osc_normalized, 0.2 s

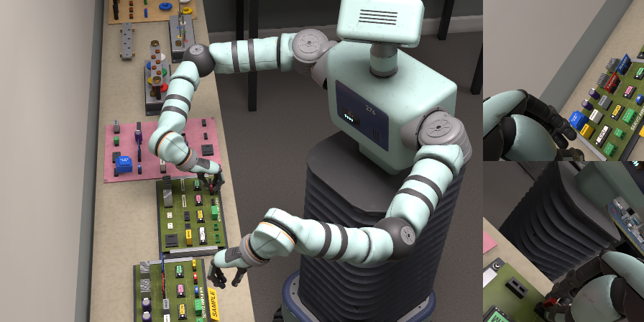R 447 -203 842, -6 4 -100, -84 54 7, 0, tips 13 32 105, 21 44 106, 6 45 105. L 680 201 1024, 0 0 -100, -71 70 0, 10, tips 13 -28 105, 18 -51 105, 4 -51 106. Base. Camera 1195 930 2160, -44 -59 -67, -80 60 0

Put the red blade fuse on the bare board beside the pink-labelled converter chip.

[-0.003, -0.002, 0.000, 0.000, 0.000, 0.000, 1.00, 0.000, 0.000, 0.000, 0.000, 0.000, 0.000, 0.000, 0.000, 0.000, 0.000, 0.000, 0.000, 0.000, 0.000, 0.000, 0.75, 0.000, 0.000, 0.000, 0.000, 0.000, 0.000, 0.000, 0.000, 0.000, 0.000, 0.000, 0.000]
